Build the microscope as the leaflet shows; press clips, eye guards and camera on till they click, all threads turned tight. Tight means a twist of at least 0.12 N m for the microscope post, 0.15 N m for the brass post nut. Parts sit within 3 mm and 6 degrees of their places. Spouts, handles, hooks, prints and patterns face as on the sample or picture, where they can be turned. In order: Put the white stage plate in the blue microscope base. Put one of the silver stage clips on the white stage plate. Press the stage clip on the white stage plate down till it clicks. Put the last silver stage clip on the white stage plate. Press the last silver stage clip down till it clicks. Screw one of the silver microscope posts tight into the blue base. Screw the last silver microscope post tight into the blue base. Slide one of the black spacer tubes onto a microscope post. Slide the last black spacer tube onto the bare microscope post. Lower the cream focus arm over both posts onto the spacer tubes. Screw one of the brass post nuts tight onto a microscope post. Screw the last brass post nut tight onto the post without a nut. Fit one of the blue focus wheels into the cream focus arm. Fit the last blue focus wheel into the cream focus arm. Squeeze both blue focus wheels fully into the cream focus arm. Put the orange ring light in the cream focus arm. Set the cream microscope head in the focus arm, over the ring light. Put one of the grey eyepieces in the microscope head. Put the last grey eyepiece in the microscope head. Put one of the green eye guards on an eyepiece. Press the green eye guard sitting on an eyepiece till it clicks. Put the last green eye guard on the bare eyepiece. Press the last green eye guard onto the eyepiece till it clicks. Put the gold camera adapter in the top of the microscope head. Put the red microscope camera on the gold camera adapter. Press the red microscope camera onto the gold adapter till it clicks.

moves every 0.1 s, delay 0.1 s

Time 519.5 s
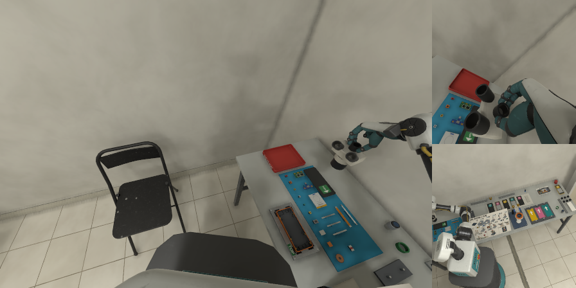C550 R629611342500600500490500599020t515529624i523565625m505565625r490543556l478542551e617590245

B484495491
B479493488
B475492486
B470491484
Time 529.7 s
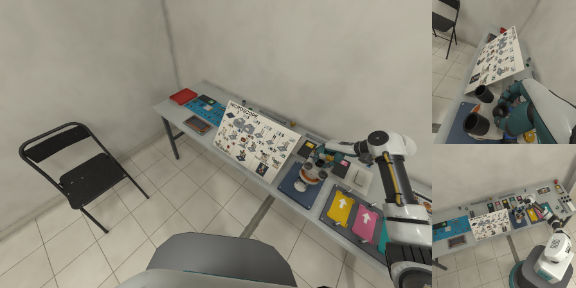C549 R611638343487599494449498586021t516529625i524565625m506564625r490543556l478542551e605604252

hold
R499497498499497500500
R498497498499494500500
R498497498500494500500
hold
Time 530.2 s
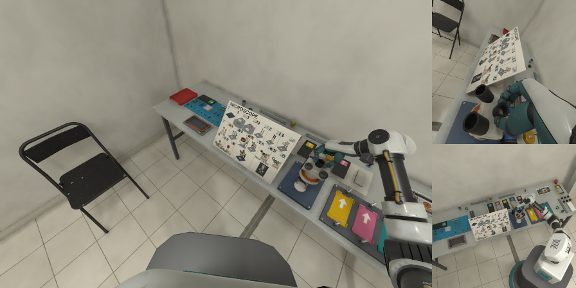C549 R610638342487599493444498583021t516529625i524565625m506564625r490543556l478542551e605604253

hold
hold
R499499499t502517495i498491497m500492497
R499499499t500499500i500499500m500499500
Rt500498500i500502500m500502500
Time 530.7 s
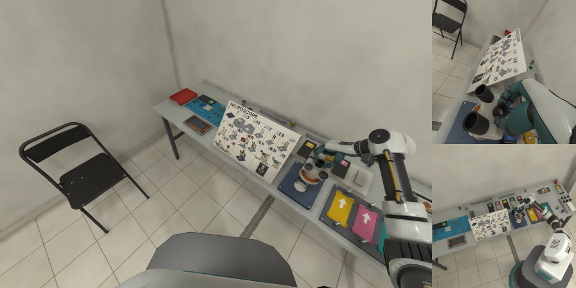C549 R610638342487599494444498583021t517528625i524565625m506564625r490543556l478542551e605604253

Rt500496500i500504500m500505500
Rt500490500i500510500m500511500r500499502l500499501
Ri499510500m500511500r500497503l501498505
Rt499495499i499505500m500505500r500498506l500499503
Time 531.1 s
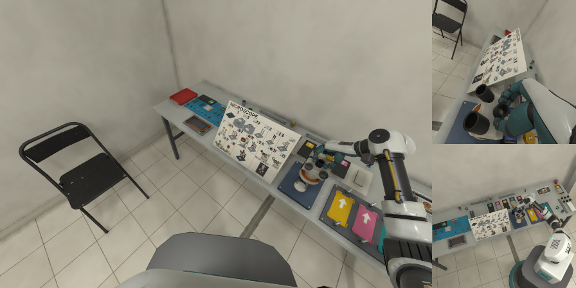C549 R611638342487599493444498583036t516521625i525572625m506572625r490542557l478542552e605604254

Rr500499504l501498505
Rt499501500i500498500l501499504
Ri500499500r500500502
Rr500500502l500500502
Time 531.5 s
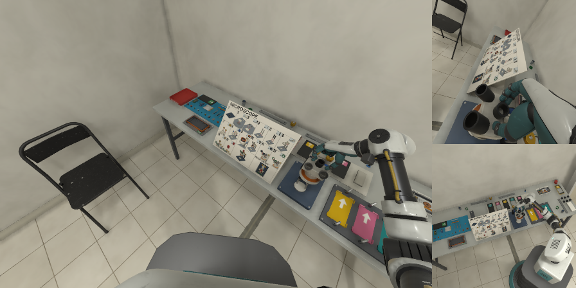C549 R611638342487599493444498583041t515519624i524575625m506575625r490540562l479539557e605604254

Rr500500502l500500502
Rr500500502
Rr500500502
Rr500500502
R499499499
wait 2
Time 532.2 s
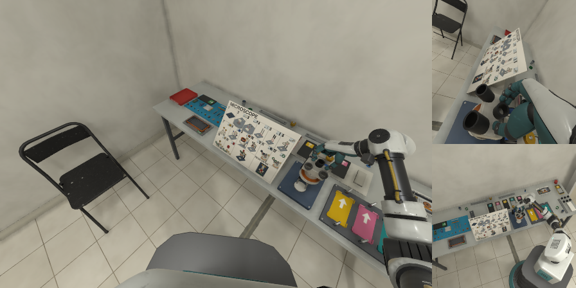C549 R611638342487599493444498583041t515519625i524574625m506575625r490540566l479539560e605604254

hold
R499485499
R499473499
R499467500500500499500
R498472499
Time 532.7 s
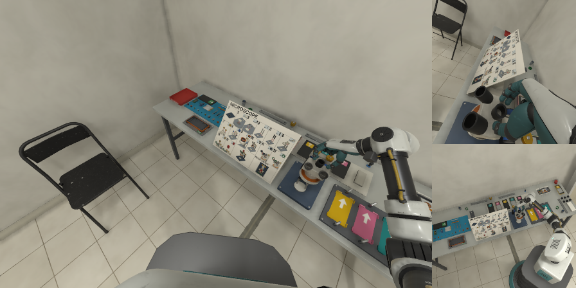C549 R611632342487599493444498583041t515519625i524574625m506575625r490540566l479539560e607601254

R498482499
hold
hold
hold
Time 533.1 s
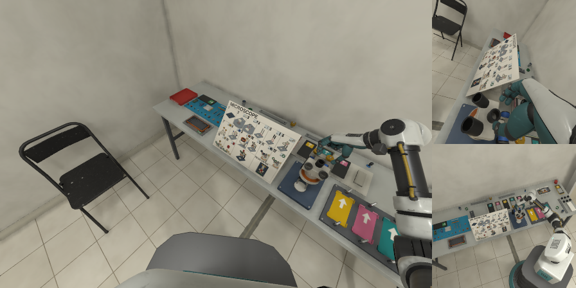C549 R611627342488599493444499583041t515519625i524574625m506575625r490540566l479539560e608600254

B500499497
B502497489
B506493476
B509489463
B512485452
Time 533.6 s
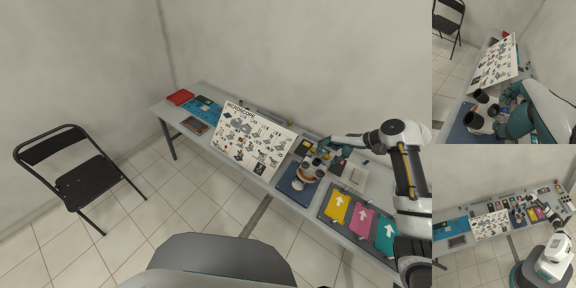C549 R611626342488599493444499583041t515519625i524574625m506575625r490540566l479539560e610600253

B514483443
B516480434
B517478426
B518476422
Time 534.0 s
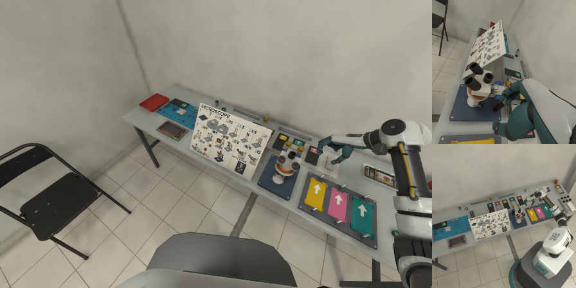C549 R611627342488599493444499583041t515519625i524574625m506575625r490540566l479539560e610600252

R499498499 B519476420
B519476419
B518476420
B517477425
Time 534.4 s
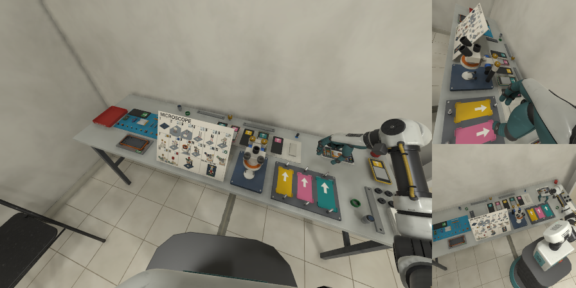C549 R611627342487599493444499583041t515519625i524574625m506575625r490540566l479539560e608600254

B516479431
B515482439
B513485448
B510488460
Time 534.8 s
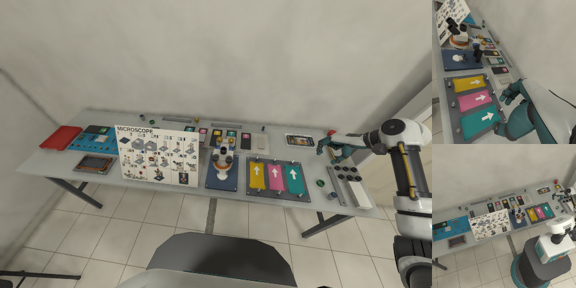C549 R610627342487599493444499583041t515519625i524574625m506575625r490540566l479539560e608600253

B507492472
B503496485
hold
hold
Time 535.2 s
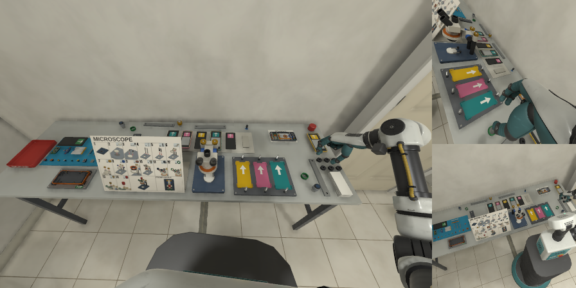C549 R610627342487599493444499583041t515519625i524574625m506575625r490540566l479539560e607600254

hold
hold
hold
hold
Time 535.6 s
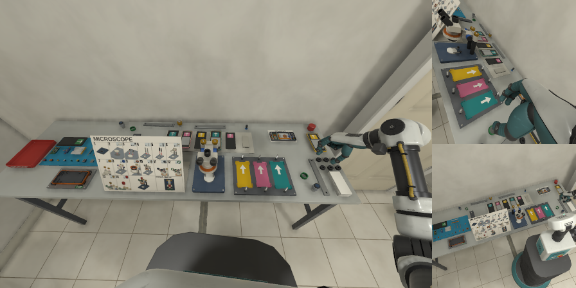C549 R611627342488599493444499583041t515519625i524574625m506575625r490540566l479539560e608600254

hold
hold
hold
R503511498500505499500t500498500i500502500m500502501
R508525496501510498500
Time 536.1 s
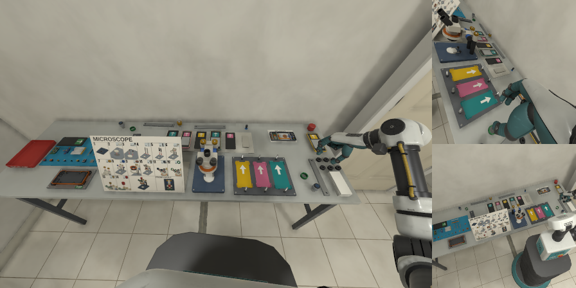C549 R611627342488599493444499583041t515519625i524574625m506575625r490540566l479539560e608600254

R513539494501515496500i500502500m500502500
R515545493501517495500
R515549493501519495500
R515549494501519495500
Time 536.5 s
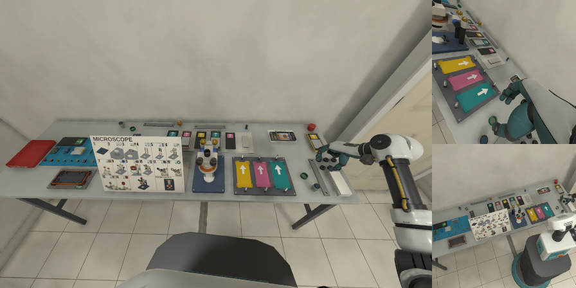C549 R616642341491600496461500592045t515517625i524577625m506577625r490540566l479539560e606605245

R516549494501519495500
R516549494501519495500
R515546494501517495500
R512539495501515495500
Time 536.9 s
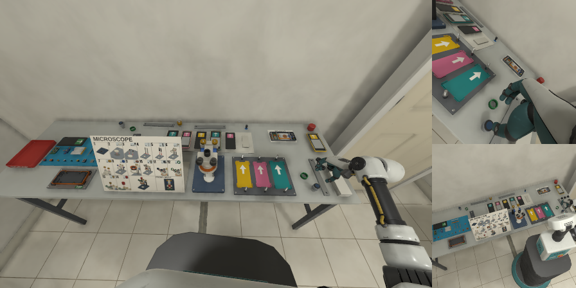C549 R623662339496600499486501599045t515517625i524577625m506577625r490540566l479539560e600612241

R509530497501512496500
R506522498501509497500
R503511499
R501504499500502499500
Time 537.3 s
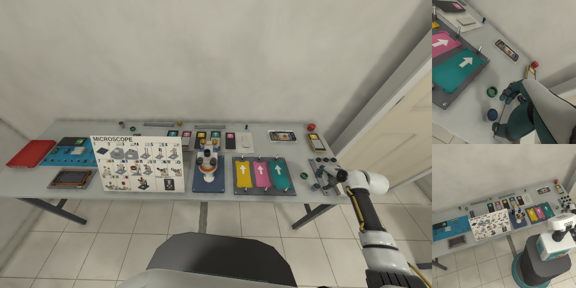C549 R627673338500600500500500600045t515517625i524577625m506577625r490540566l479539560e595616241

hold
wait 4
R498498500
R498498501
hold
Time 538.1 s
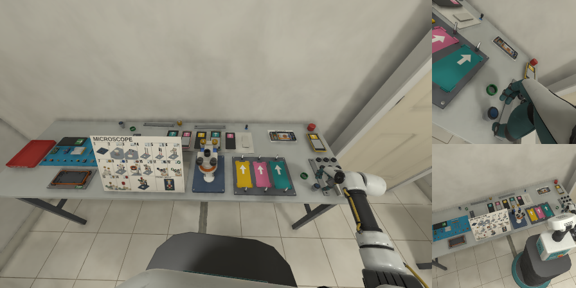C549 R627674338501600500501500600045t515517625i524577625m506577625r490540566l479539560e595616241

hold
hold
R499506499
R499514499
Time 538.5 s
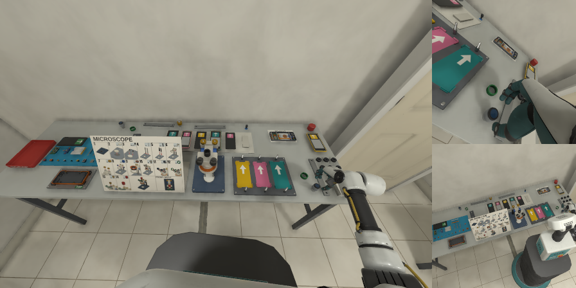C549 R627674338501600500501500600045t515517625i524577625m506577625r490540566l479539560e595617242

R498519500
R498518501500500500500
R498517500
R499516499500500501500
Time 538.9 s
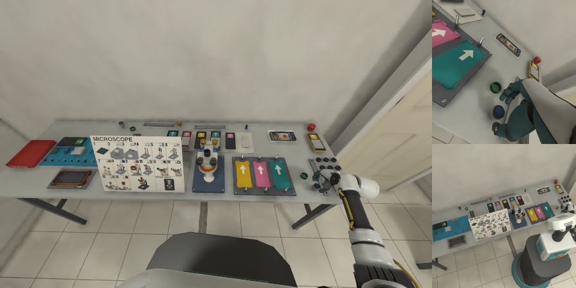C549 R627682338500600500501500600045t515517625i524577625m506577625r490540566l479539560e592618244

R499509500
R499503500
hold
hold
Rt500506500i500495500m500495500
